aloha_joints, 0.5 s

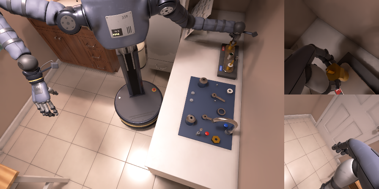R joints 22 123 -52 138 51 -23 61, 351 -409 323, 0 0 -100, 100 0 0, 96, tips 15 -12 123, 21 106 124, 4 106 125, -13 107 122, -28 104 102. L joints -26 33 64 72 2 -81 77, 32 786 104, 0 0 -100, 71 -70 0, 36, tips 15 -20 124, 24 -71 126, 6 -72 125, -10 -43 56, -22 -42 51. Torso joints 834. Base. Camera 800 0 1011, -49 3 -87, 21 97 -8
[-0.459, 0.584, 1.116, 1.262, 0.039, -1.406, 1.336, 0.38, 0.015, -0.020, 0.124, 0.024, -0.071, 0.126, 0.006, -0.072, 0.125, -0.010, -0.043, 0.056, -0.022, -0.042, 0.051, 0.390, 2.138, -0.907, 2.405, 0.897, -0.398, 1.068, 1.00, 0.015, -0.012, 0.123, 0.021, 0.106, 0.124, 0.004, 0.106, 0.125, -0.013, 0.107, 0.122, -0.028, 0.104, 0.102, 0.834, 0.000, 0.000, 0.000]

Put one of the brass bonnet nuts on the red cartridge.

[-0.446, 0.581, 1.102, 1.229, 0.029, -1.376, 1.345, 0.22, 0.017, -0.038, 0.120, 0.023, -0.061, 0.124, 0.006, -0.064, 0.123, -0.011, -0.042, 0.056, -0.021, -0.041, 0.051, 0.390, 2.138, -0.907, 2.405, 0.897, -0.400, 1.069, 1.00, 0.015, -0.012, 0.123, 0.021, 0.106, 0.124, 0.004, 0.106, 0.125, -0.013, 0.107, 0.122, -0.028, 0.104, 0.102, 0.834, 0.000, 0.000, 0.000]
